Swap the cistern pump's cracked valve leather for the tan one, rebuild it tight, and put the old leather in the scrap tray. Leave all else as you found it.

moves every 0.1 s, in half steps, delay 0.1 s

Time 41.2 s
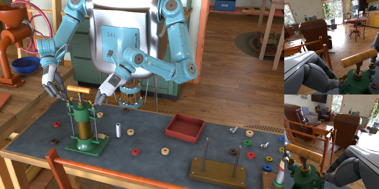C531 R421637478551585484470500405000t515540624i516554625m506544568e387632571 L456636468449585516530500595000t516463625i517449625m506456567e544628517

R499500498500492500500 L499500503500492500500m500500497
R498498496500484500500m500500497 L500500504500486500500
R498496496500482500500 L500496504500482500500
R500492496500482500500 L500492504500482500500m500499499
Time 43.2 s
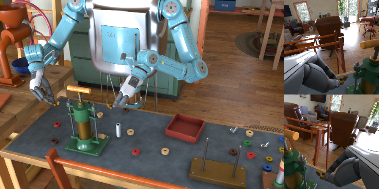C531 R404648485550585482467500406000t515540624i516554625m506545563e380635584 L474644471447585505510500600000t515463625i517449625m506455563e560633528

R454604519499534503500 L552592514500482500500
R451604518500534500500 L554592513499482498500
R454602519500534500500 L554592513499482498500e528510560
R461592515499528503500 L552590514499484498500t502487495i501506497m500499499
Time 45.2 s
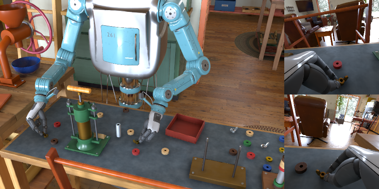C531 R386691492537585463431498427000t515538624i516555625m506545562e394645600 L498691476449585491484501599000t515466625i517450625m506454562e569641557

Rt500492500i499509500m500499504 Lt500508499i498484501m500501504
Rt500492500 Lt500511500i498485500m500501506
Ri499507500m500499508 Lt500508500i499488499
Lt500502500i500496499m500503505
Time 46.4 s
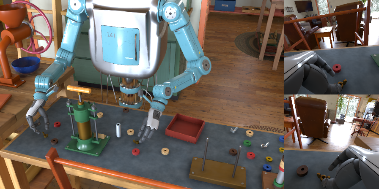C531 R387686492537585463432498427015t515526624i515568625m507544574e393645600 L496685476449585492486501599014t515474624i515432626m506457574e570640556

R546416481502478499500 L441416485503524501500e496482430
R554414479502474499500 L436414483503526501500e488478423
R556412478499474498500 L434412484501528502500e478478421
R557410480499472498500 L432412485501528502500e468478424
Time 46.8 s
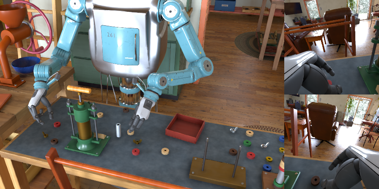C531 R398667488543585471446499416017t515524624i515569625m507544574e387641593 L483666473448585502504500600017t515476624i515431626m506456575e567636539

R557412480501472497500 L432414485501528502500
R556414478502474499500 L431414483501526502500
R556424478502478499500 L434424484501524502500
R559440479499482498500 L433442487500518500500
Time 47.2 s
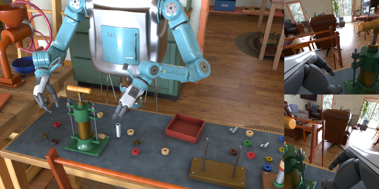C531 R408651484548585479460499408017t515524624i515569625m507544574e385637584 L471650471448585511521500598017t515476624i515431626m506456575e560632527

R557460480499486498500 L436464490500512500500
R554480482 L438482493
R544494485 L449494497
R533500490 L463500498
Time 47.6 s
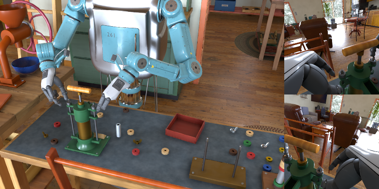C531 R421641479550585484470500405017t515524624i515569625m507544574e389635573 L456641470450585516530500595017t515476624i515431626m506456575e546629518

R520500495 L479500499
hold
hold
hold
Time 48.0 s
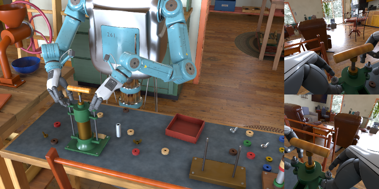C531 R425642478551585484470500405017t515524624i515569625m507544574e390635572 L452641469450585516530500595017t515476624i515431626m506456575e543629517

Rt500505500i500495500 Lt500494500i500506500
hold
Rt500505500i500495500 Li500506500
Rt500504500i500495500 Lt500495500i500507500
Rt500504500i500495500 Lt500496500i501507500
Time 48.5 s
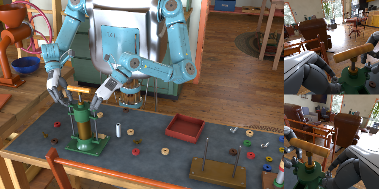C531 R425642478551585483470500405010t515529624i516564626m507544574e390635572 L452641469449585516530500595008t515470624i515437626m506456575e544629518

Ri500495500 Lt500496500i501505500
Rt500504500 Lt500498499i501505498m500500499
Rt500503499i500496499 Lt501494498i501508497m500500498
Rt500507498i501493497m500500498 Lt501490497i502512496m500500497
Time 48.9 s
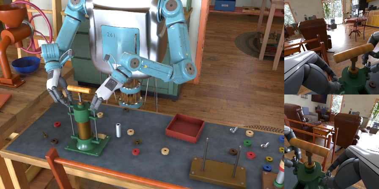C531 R425641478551585483470500405006t515531625i515561626m507544574e390635572 L452641469449585516530500595006t515469625i516440627m506456575e544629518

Rt501510497i502489496m500500497 Lm500500497
L500500500t501489497i502512496m500500497
Rt501510497m500500497 Li501512496m500500497
R500500500m500500497 Lm500500497
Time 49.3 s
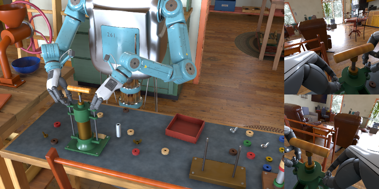C531 R425642478551585483470500405005t515532624i516560625m507544571e390635572 L452642469450585516530500595005t515468624i516441626m507456571e544629518

Rt501510497m500500497 Lm500500497
hold
Rm500500497 Lm500500497
R500494500 L500494500
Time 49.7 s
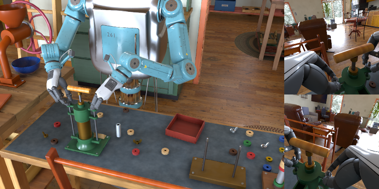C531 R425642478551585484470500405005t515532624i516560625m507544568e390635572 L452641469449585516530500595005t515468624i516441626m507456568e543629518

R500488500 L500488500
R500478500m500500497 L500478500m500500497
R498470501 L503470501
R489470505 L514470497
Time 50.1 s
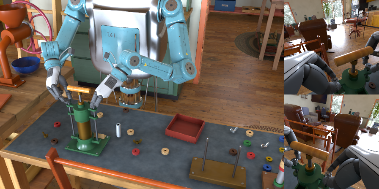C531 R425638478551585483470499405005t515532624i516560625m507544565e390634571 L452638469449585516530500595005t515468624i516441626m507456565e543628517

R477476512m500501498 L528476493m500499499
R459492521 L546494488
R449514528502502499500 L555514485500498500500
R458548528502508499500 L549548486500494500500
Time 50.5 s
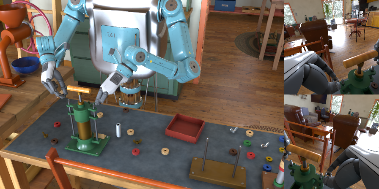C531 R418635481551585483469500405005t515532624i516560625m507545563e387633572 L459635467450585516530500595005t515468624i516441626m507455563e547627516

R473576522500512500500 L534576492500490500500
R483594520500514500500 L524596495500488500500
R488602520501516502500 L520604495500486500500e516528541
R491606518501518502500 L518606495500486500500
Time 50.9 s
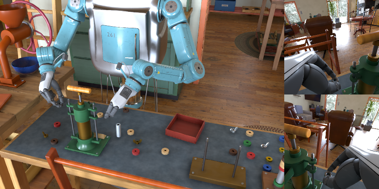C531 R413651486549585480461500408005t515532624i516560625m507545563e386638584 L466651465448585512523500597005t515468624i516441626m507455563e554631523

R494606519500518500500 L518606495500488500500
R494606519500516500500 L516606496500488500500
R491604518500516500500 L516604496500488500500
R492594515498514501500 L514594497500488500500
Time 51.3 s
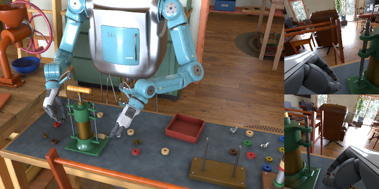C531 R411673490546585474450500413005t515532624i516560625m507545563e392644595 L469674464447585508514500599005t515468624i516441626m507455563e555637531

R495580512498510501500 L513580498500490500500
R496562506500506500500 L506560499
R499544503 L503544501
R500528500 L500528500
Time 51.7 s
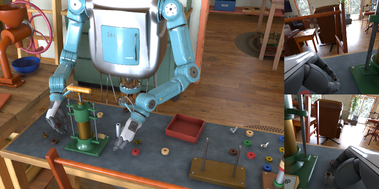C531 R410690492544585471445500417005t515532624i516560625m507545563e399647599 L471690463447584505509499600005t515468624i516441626m507455563e551641536

R500516500 L500516500
R500508500
L500502500
hold
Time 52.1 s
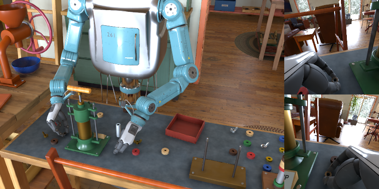C531 R410692492544585471445500417005t515532624i516560625m507545563e399647599 L471692464447585505509500600005t515468624i516441626m507455563e550641536

hold
Rt501505499i501495499 Lt501495499i501506499
Rt501500500i500499500 Lt499500500i500501500
Rt500499500i500501500 Lt500501500i500499500
Rt500498500i500501500 Lt500501500i500498500
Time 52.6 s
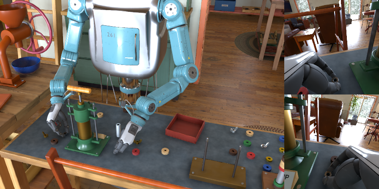C531 R410692492544585471445500417007t516531624i516561626m507545563e399647599 L471692464447585505509500600007t515470625i516440626m507455563e551641536

Rt500498500i500502500 Lt500502500i500498500
Rt500497500i500503500 Lt500503500i499497500
Rt500493500i500508500m500499504 Lt500509500i499489499m500502503
Rt500494500 Lt500510500i499487499m500502505
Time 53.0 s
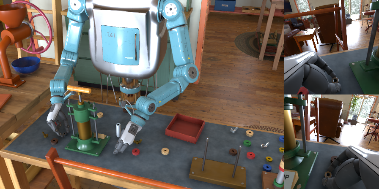C531 R410692492544585471445500417011t515528624i516564626m507545563e399647599 L471692464447585505509500600010t515472624i515438626m507455563e551641536

Rm499500506 Lt500510499i500488498m500501508
Ri499502500m499500506 Lt500507499i500492499
Rm500500506 Li500498500m499499506
Rm500499504 Lt500499500i500503501
